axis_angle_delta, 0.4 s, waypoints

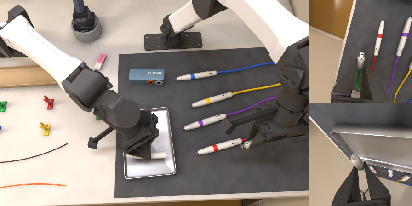R 473 202 51, 32 63 -71, -91 0 -41, 17. L 480 452 141, 21 -2 -98, -97 -13 -21, 15. Camera 672 244 758, -44 -2 -90, 3 100 -4

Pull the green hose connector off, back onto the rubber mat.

right position: 1.3 0.2 -3.0; rotation: 0.43 0.16 0.89 4.4; gripper: 0.7
left position: 2.2 -1.5 -6.4; rotation: -0.96 0.28 -0.08 14.4; gripper: 0.5
